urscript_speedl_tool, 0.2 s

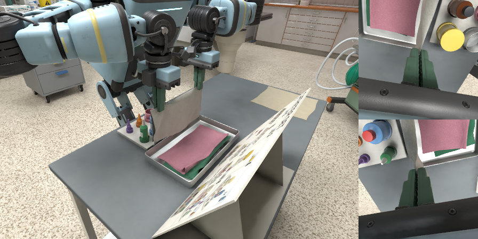R -49 294 525, -1 100 -1, 78 0 -62, 2. L 73 291 673, 0 100 0, -78 0 63, 2. Base. Camera 472, 1 54 84, 100 -3 0

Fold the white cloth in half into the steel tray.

speedl(in_tool([0.000, 0.000, 0.000, 0.00, 0.00, 0.00]), a=5) # right
rq_move(254) # right
speedl(in_tool([0.000, 0.000, 0.000, 0.00, 0.00, 0.00]), a=5) # left
rq_move(252) # left
set_base([0.000, 0.002, 0.00])
